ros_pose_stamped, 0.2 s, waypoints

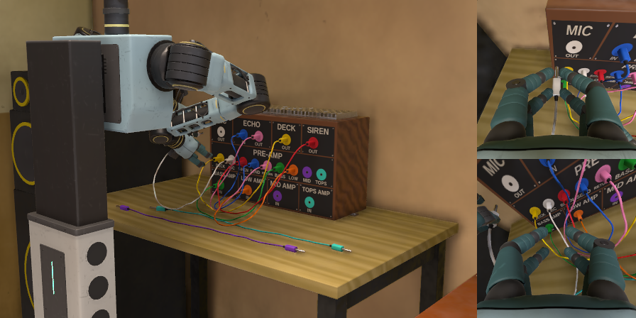R 440 98 177, 87 12 -47, -12 -89 -44, 24, tips 19 -20 131, 19 20 131, -19 20 131, -19 -20 131. L 506 201 246, 82 9 -56, 9 -100 -2, 6, tips 18 11 131, 19 -11 131, -19 -12 131, -19 12 131. Base. Camera -914 -1268 511, 73 66 -18, 67 -75 0
right_pose: {position: {x: 0.4401, y: 0.0981, z: 0.1765}, orientation: {x: -0.842, y: 0.167, z: -0.485, w: 0.165}}
right_gripper: {position: 0.0242}
right_thumb: {thumb_x: 0.0186, thumb_y: -0.0201, thumb_z: 0.1310}
right_index: {index_x: 0.0186, index_y: 0.0203, index_z: 0.1312}
right_middle: {middle_x: -0.0186, middle_y: 0.0204, middle_z: 0.1312}
right_ring: {ring_x: -0.0186, ring_y: -0.0202, ring_z: 0.1312}
left_pose: {position: {x: 0.5063, y: 0.2008, z: 0.2463}, orientation: {x: -0.883, y: -0.035, z: -0.467, w: 0.031}}
left_gripper: {position: 0.0061}
left_thumb: {thumb_x: 0.0184, thumb_y: 0.0111, thumb_z: 0.1314}
left_index: {index_x: 0.0186, index_y: -0.0112, index_z: 0.1313}
left_middle: {middle_x: -0.0186, middle_y: -0.0119, middle_z: 0.1312}
left_ring: {ring_x: -0.0186, ring_y: 0.0119, ring_z: 0.1311}
base: {forward: 0.0000, left: 0.0000, turn_left: 0.000}

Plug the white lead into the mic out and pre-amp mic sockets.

right_pose: {position: {x: 0.4227, y: 0.0665, z: 0.1705}, orientation: {x: -0.838, y: 0.206, z: -0.489, w: 0.128}}
right_gripper: {position: 0.0238}
right_index: {index_x: 0.0186, index_y: 0.0204, index_z: 0.1312}
right_middle: {middle_x: -0.0186, middle_y: 0.0202, middle_z: 0.1312}
right_ring: {ring_x: -0.0186, ring_y: -0.0206, ring_z: 0.1313}
left_pose: {position: {x: 0.5442, y: 0.1703, z: 0.2503}, orientation: {x: -0.887, y: -0.001, z: -0.462, w: 0.000}}
left_index: {index_x: 0.0186, index_y: -0.0113, index_z: 0.1313}
left_middle: {middle_x: -0.0186, middle_y: 0.0140, middle_z: 0.1172}
left_ring: {ring_x: -0.0186, ring_y: -0.0142, ring_z: 0.1181}
base: {forward: 0.0003, left: 0.0000, turn_left: 0.000}
